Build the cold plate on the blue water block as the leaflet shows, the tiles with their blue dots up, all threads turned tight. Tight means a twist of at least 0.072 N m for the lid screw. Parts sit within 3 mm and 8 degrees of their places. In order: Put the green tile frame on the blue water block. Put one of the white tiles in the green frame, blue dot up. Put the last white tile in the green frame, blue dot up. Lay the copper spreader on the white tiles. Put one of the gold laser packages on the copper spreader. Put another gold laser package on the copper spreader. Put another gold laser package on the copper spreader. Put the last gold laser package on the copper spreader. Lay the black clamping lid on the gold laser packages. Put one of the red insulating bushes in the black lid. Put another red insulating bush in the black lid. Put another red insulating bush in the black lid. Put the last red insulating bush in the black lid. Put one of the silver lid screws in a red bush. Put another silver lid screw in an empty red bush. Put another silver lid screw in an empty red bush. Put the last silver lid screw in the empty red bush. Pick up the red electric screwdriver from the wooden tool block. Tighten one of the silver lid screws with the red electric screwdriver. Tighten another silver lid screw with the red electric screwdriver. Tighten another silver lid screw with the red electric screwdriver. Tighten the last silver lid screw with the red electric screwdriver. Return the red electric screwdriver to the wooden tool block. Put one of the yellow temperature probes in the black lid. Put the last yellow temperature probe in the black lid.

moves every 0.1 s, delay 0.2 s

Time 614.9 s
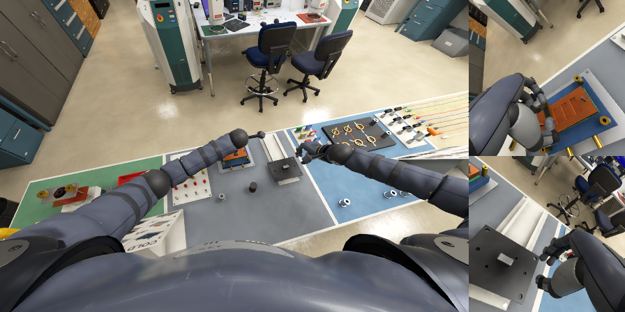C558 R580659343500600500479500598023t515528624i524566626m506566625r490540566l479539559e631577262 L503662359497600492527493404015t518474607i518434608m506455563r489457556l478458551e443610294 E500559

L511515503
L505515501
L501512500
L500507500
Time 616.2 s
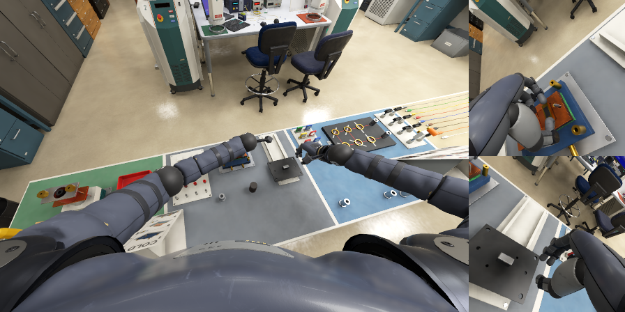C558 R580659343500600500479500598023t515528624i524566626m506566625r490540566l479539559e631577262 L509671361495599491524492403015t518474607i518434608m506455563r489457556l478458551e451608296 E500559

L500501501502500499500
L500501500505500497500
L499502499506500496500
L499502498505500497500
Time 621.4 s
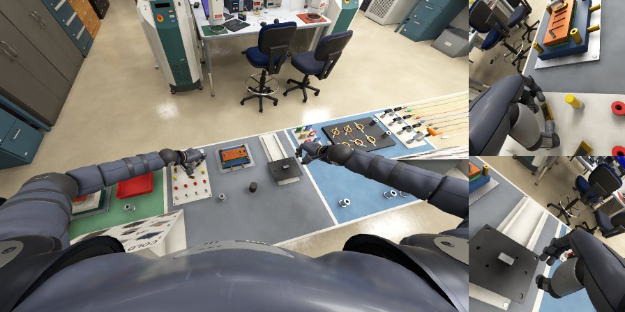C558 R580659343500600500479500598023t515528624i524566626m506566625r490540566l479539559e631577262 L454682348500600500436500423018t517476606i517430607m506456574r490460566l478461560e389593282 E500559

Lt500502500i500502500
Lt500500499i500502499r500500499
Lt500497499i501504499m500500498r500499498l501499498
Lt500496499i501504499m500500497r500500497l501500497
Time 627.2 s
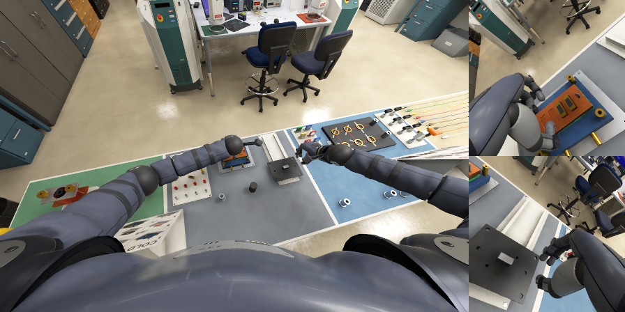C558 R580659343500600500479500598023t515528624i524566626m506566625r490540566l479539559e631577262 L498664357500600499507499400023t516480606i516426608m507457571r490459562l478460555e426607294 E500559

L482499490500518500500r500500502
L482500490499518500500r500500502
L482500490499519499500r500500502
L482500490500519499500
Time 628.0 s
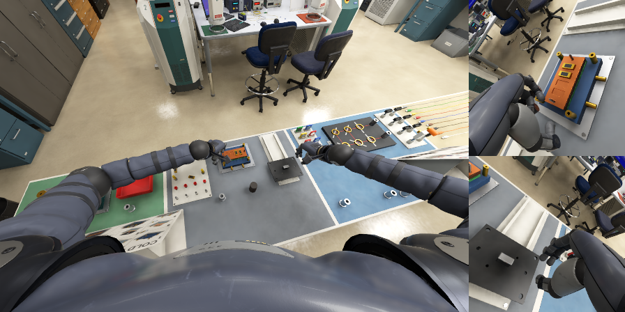C558 R580659343500600500479500598023t515528624i524566626m506566625r490540566l479539559e631577262 L482663348500600500453500412024t516480606i516426608m507456574r490459566l479461559e400597289 E500559

L483500491500518500500
L483500491500518499500
L483500491499518500500
L483500491499518500500
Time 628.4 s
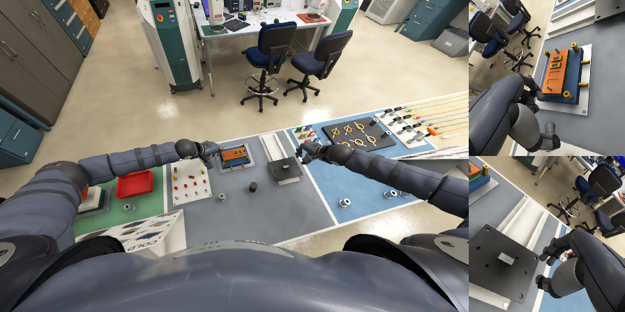C558 R580659343500600500479500598023t515528624i524566626m506566625r490540566l479539559e631577262 L475664344500600500431500428024t516480606i516426608m507456574r490459566l479461559e391588288 E500559

L484500491500519500500
L484500491500519500500
L483500491500518500500
L482500491500518500500
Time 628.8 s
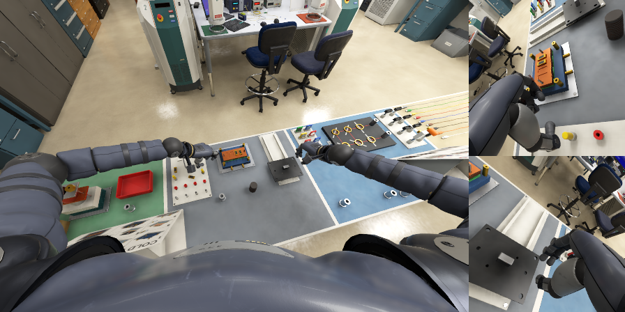C558 R580659343500600500479500598023t515528624i524566626m506566625r490540566l479539559e631577262 L467664340500600500413500450024t516480606i516426608m507456574r490459566l479461559e387579290 E500559

L482500490500518500500
L483499490500519499500
L483500490499519500500
L482502489499519500500
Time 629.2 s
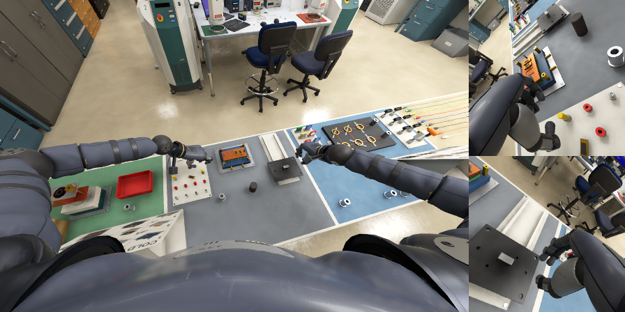C558 R580659343500600500479500598023t515528624i524566626m506566625r490540566l479539559e631577262 L460664336500600500403500475024t516480606i516426608m507456574r490459566l479461559e383576287 E500559

L481505490500519500500
L482509490500518500500
L485513492500517500500
L489518493500516500500e507508504
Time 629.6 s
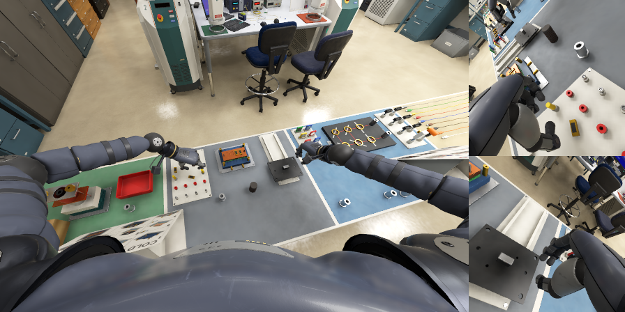C558 R580659343500600500479500598023t515528624i524566626m506566625r490540566l479539559e631577262 L452665332500600500400500503024t516480606i516426608m507456574r490459566l479461559e382578284 E500559

L495518497500510500500e508507506
L499516499
L500510499
L499503500
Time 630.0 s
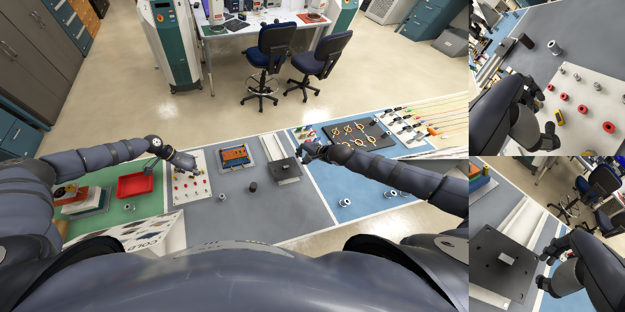C558 R580659343500600500479500598023t515528624i524566626m506566625r490540566l479539559e631577262 L448672329501600500402501522024t516480606i516426608m507456574r490459566l479461559e385582286 E500559

hold
hold
hold
hold
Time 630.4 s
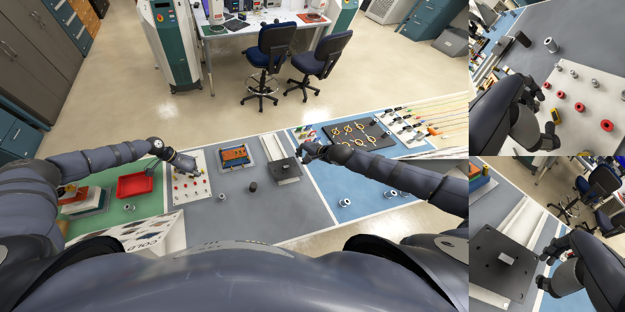C558 R580659343500600500479500598023t515528624i524566626m506566625r490540566l479539559e631577262 L448674329500600500402500522024t516480606i516426608m507456574r490459566l479461559e385582286 E500559

hold
L500500501
hold
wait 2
L500506499
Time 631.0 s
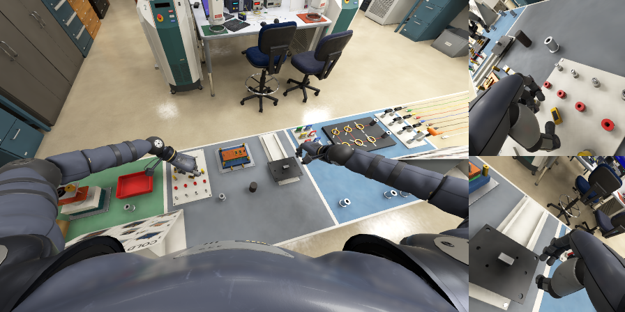C558 R580659343500600500479500598023t515528624i524566626m506566625r490540566l479539559e631577262 L448674330500600500402500522024t516480606i516426608m507456574r490459566l479461559e385582286 E500559

L500512499
L500514500
L500513500
L500511500
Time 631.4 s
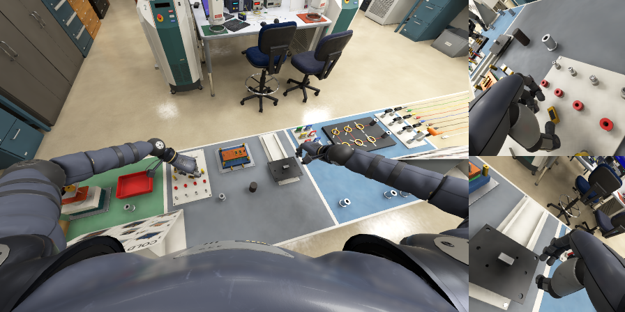C558 R580659343500600500479500598023t515528624i524566626m506566625r490540566l479539559e631577262 L448678329500600500402500522024t516480606i516426608m507456574r490459566l479461559e387585286 E500559

L500508500
L500504500
L500501500
hold
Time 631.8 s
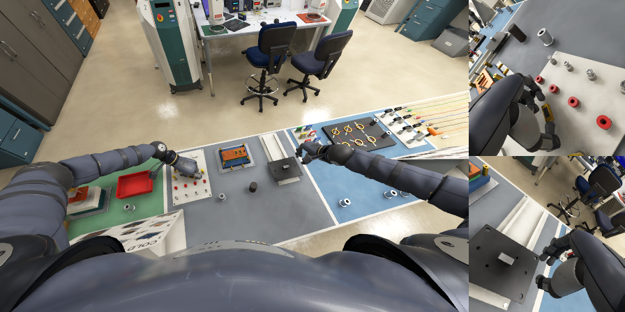C558 R580659343500600500479500598023t515528624i524566626m506566625r490540566l479539559e631577262 L448681329500600500402500522024t516480606i516426608m507456574r490459566l479461559e389587286 E500559

hold
Lt501493500i501505500
Lt501491500
Lt501494500i501505500
Lt500499500i500505500
Lt500503500i500502500
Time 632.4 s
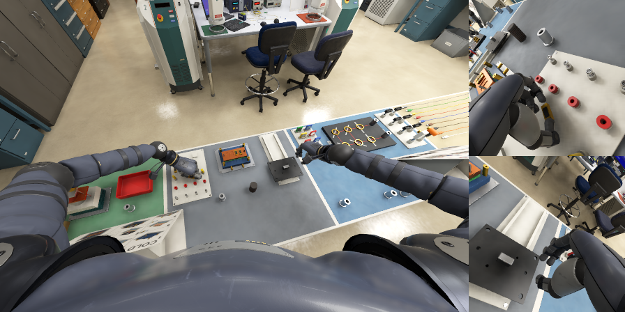C558 R580659343500600500479500598023t515528624i524566626m506566625r490540566l479539559e631577262 L448681329500600500402500522015t517473606i517431608m507456574r490459566l479461559e389587286 E500559

Lt499502499i500503498r500500499
Lt500497498i501504497m500500497r500500497l500500498
Lt500492498i501508497l501500497
Lm500500497r500500497
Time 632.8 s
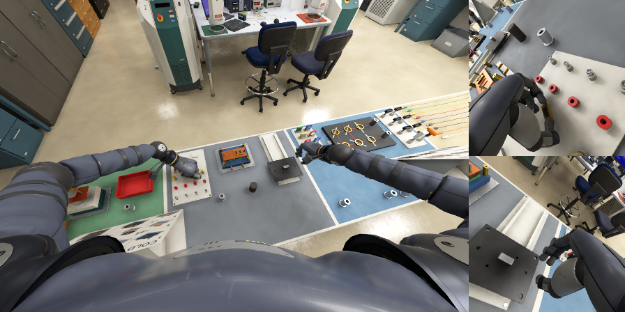C558 R580659343500600500479500598023t515528624i524566626m506566625r490540566l479539559e631577262 L448681329500600500402500522015t517475606i517434607m507456573r490459565l479461559e389587286 E500559

Li501509497m500500497r500500497l501499497
L500500500m500500497
L500499500m500500497r500500497l500500498
Lm500500497r500500497l500500498
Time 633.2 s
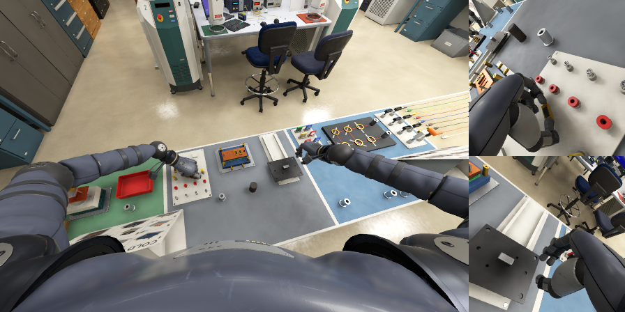C558 R580659343500600500479500598023t515528624i524566626m506566625r490540566l479539559e631577262 L448681330500600500402500522015t517474607i517434608m507456569r490460561l479460555e389587286 E500559

L500498500
L500495500m500500497r500499497l500499498
L500492500
L500485500500498500500m500500497l500499498
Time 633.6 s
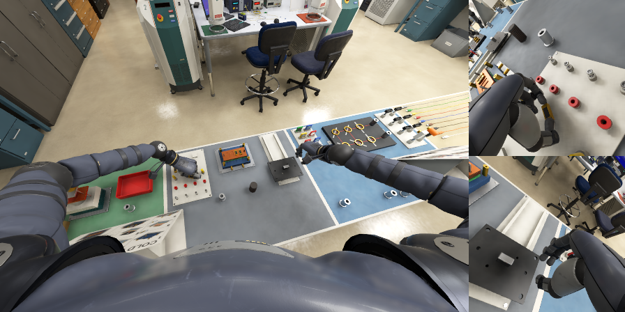C558 R580659343500600500479500598023t515528624i524566626m506566625r490540566l479539559e631577262 L448680329500600500402500522015t517474607i517434608m507456566r490459558l479460553e388586286 E500559

L500476500500493501500
L502472501500488501500m500499498r500499499l500499499e485479495
L505473502500484501500
L508477504500482501500
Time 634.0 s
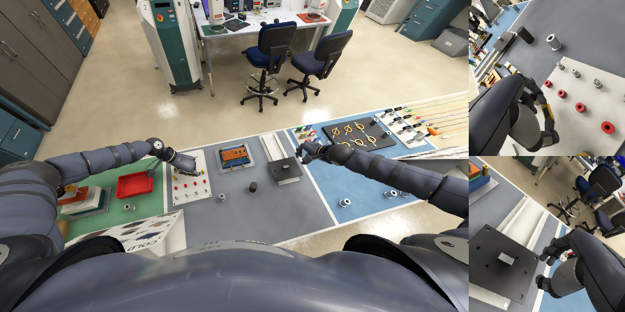C558 R580659343500600500479500598023t515528624i524566626m506566625r490540566l479539559e631577262 L448671330499600500401499512015t517474607i517434608m507456563r490459557l478459551e383580284 E500559

L512482506499481500500
L515486508499481500500
L517490510500481501500
L518495510500481501500
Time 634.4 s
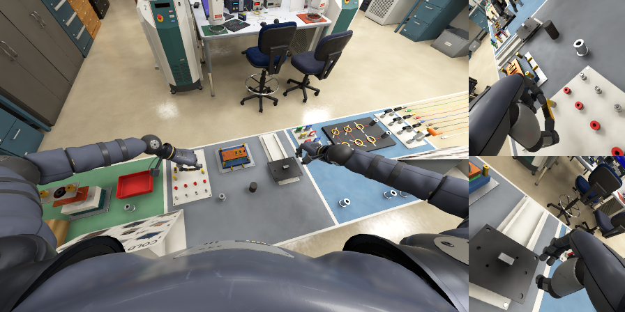C558 R580659343500600500479500598023t515528624i524566626m506566625r490540566l479539559e631577262 L453663332498600499401498484015t517474607i517434608m507455562r490458556l478459551e380575284 E500559

L519498510500481501500
L519499510500481501500
L518499510500481501500
L517499510500481501500
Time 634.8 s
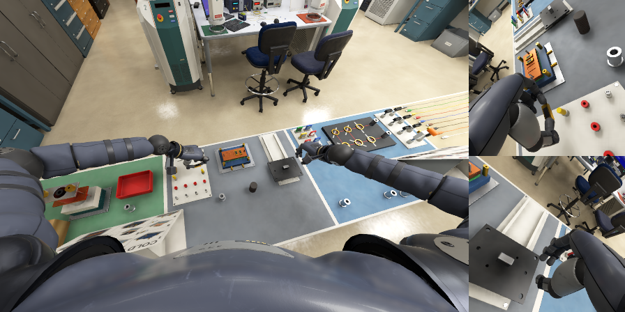C558 R580659343500600500479500598023t515528624i524566626m506566625r490540566l479539559e631577262 L461661337497600498410496457015t517474607i517434608m507455562r490458556l478459551e383574288 E500559

L517500510500481501500
L517500510500480501500
L517500510500480501500
L518500510501481501500
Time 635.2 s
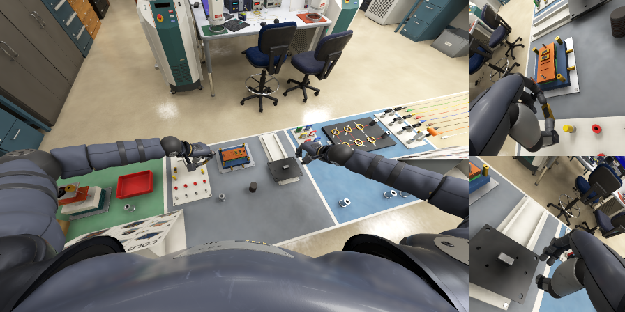C558 R580659343500600500479500598023t515528624i524566626m506566625r490540566l479539559e631577262 L468661341496600497426495433015t517474607i517434608m507455562r490458556l478459551e388581290 E500559

L518500510501481501500e518516507
L517500510500481501500
L517500510500481501500
L518500510500481501500
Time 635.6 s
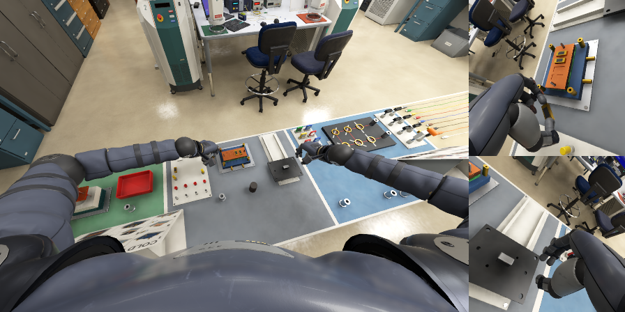C558 R580659343500600500479500598023t515528624i524566626m506566625r490540566l479539559e631577262 L476661346496600496449494414015t517474607i517434608m507455562r490458556l478459551e396588292 E500559

L518499510500481501500
L519500510500481501500
L519500511500482501500
L519500511500482501500
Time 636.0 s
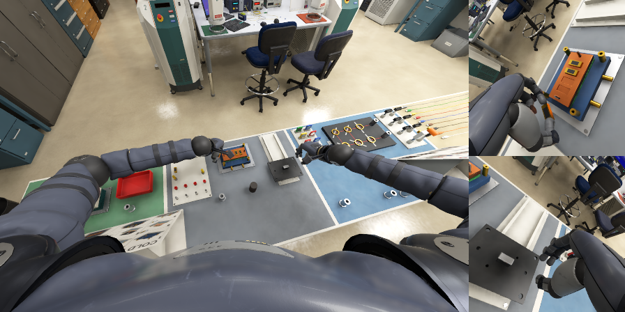C558 R580659343500600500479500598023t515528624i524566626m506566625r490540566l479539559e631577262 L484661350496600494476493403015t517474607i517434608m507455562r490458556l478459551e407595296 E500559

L519501511500481502500
L520503511501481502500e537507510
L521506511501482501500
L518510510500484501500
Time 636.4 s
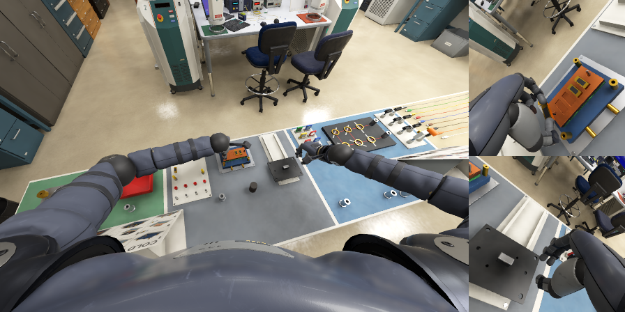C558 R580659343500600500479500598023t515528624i524566626m506566625r490540566l479539559e631577262 L492662355496600493504493400015t517474607i517434608m507455562r490458556l478459551e422600300 E500559

L512514507500487501500
L507515504500491501500t500492496i501508498r499499499
L502514502
L500509500
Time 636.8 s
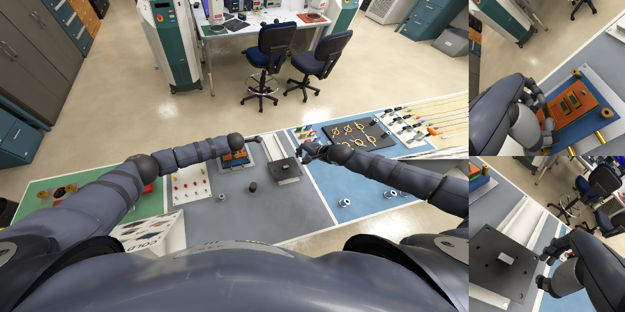C558 R580659343500600500479500598023t515528624i524566626m506566625r490540566l479539559e631577262 L498668358496600492524493403015t517474607i517434608m507455562r490458556l478459551e435603300 E500559

L500504499
hold
Li502509495
hold
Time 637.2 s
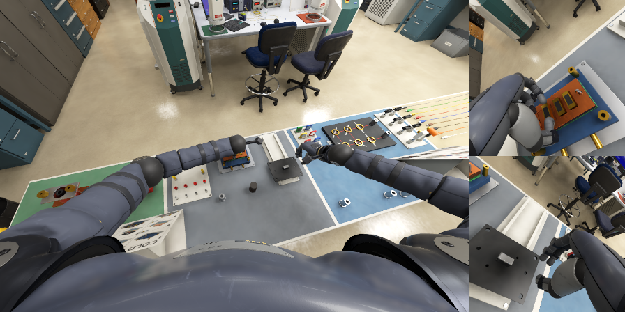C558 R580659343500600500479500598023t515528624i524566626m506566625r490540566l479539559e631577262 L499670358496600492525493403015t517474607i517433609m507455562r490457556l478458551e436603300 E500559

L499500500501499501500
L499502500501498502500
L500503500
L500503500500499501500
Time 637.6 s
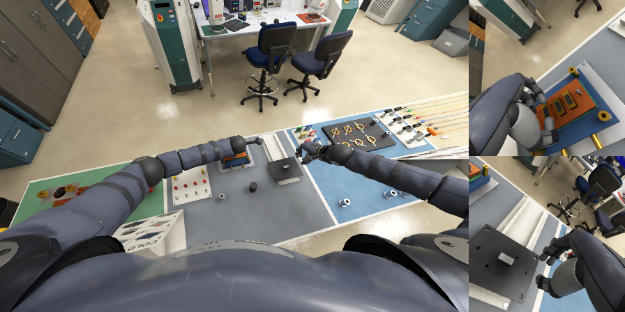C558 R580659343500600500479500598023t515528624i524566626m506566625r490540566l479539559e631577262 L498671358495600493526494404015t517474607i518433609m507455562r490457556l478458551e437604300 E500559

L500503500
L501502501
L501501502501500499500
L500500501504500498500
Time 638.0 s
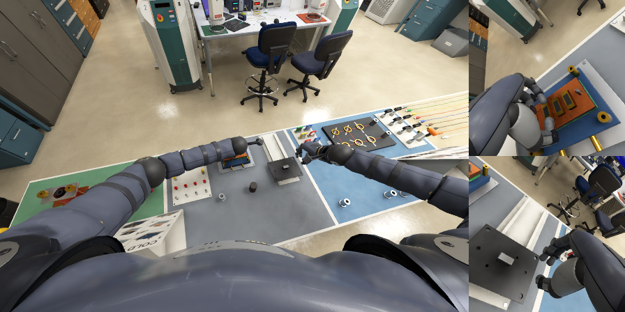C558 R580659343500600500479500598023t515528624i524566626m506566625r490540566l479539559e631577262 L498672358494600492527494404015t517474607i518433609m507455562r490457556l478458551e438604300 E500559

L499501499505500497500
L499502499505500497500
L499502499504501497500
hold
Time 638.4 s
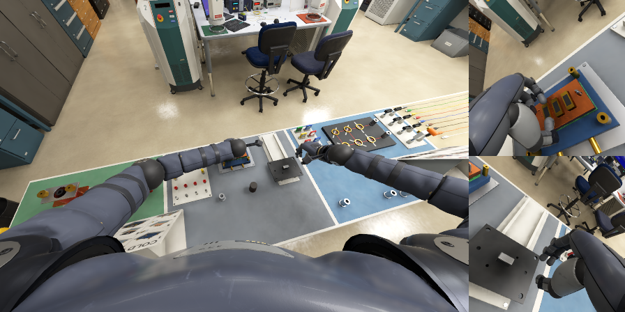C558 R580659343500600500479500598023t515528624i524566626m506566625r490540566l479539559e631577262 L499672359498600499527499404015t517474607i518434608m507455562r490457556l478458551e436605298 E500559

L500501499501500500500
L500501500
hold
Lt500497498i500505498
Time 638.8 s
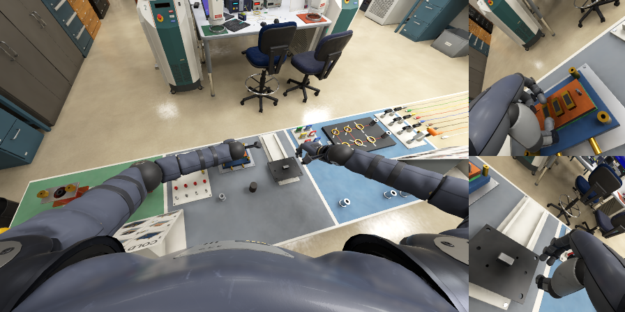C558 R580659343500600500479500598023t515528624i524566626m506566625r490540566l479539559e631577262 L498672359499600501526501404015t517474607i518433608m507455562r490457556l478458551e435606298 E500559

L500500500t501500500i500501500
L500499500t500502500i500499500
Lt499503501i500497500
L500495500t499505500i500495500
L499489500t499505500i499494500m500501505r500501502l500501501e496495504
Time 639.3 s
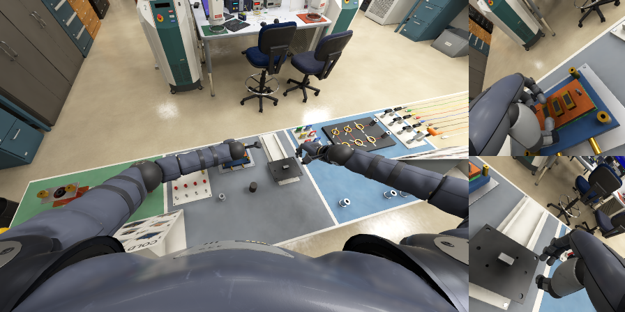C558 R580659343500600500479500598023t515528624i524566626m506566625r490540566l479539559e631577262 L499672358499600501526501404016t517475607i518433608m507455562r490457556l478458551e435606298 E500559

L490488498t500503499m500502507r500502506l501502505e488494504
L475491494499499502500m500501508r500501504l500501504
L462495490498498503500m500500506r500499505l500501503
L455498488498497504500i500500499m500500505r500501505l500500502
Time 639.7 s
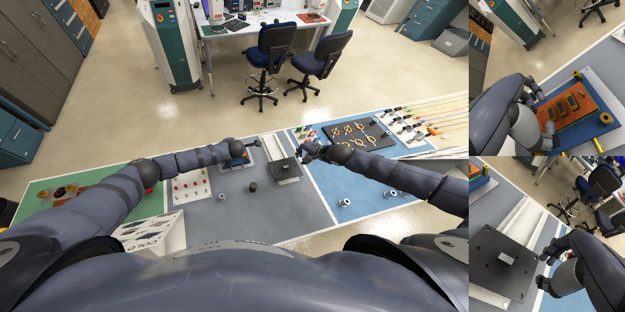C558 R580659343500600500479500598023t515528624i524566626m506566625r490540566l479539559e630577262 L495668358498600501527501404023t516480607i517427608m507457568r490459559l478460554e429604298 E500559

L452499488498497505500e465494491
L452500488497497506500r500502503l501500502e466492491
L452500488497496507500r500500502e468492490
L452500488497496507500l500500502e470492489
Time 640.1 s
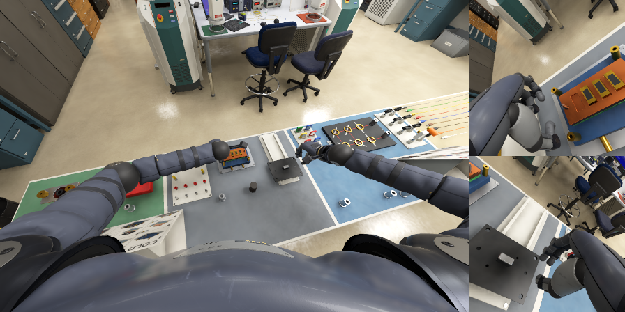C558 R580659343500600500479500598023t515528624i524566626m506566625r490540566l479539559e631577262 L476667353492600498531501405023t516480606i517427607m507457574r490460565l478460556e414602294 E500559

L451500488497496506500l500500502e471491487
L451501488497496506500e472491486
L453501488497497506500e474490487
L455500489498497506500e475490487
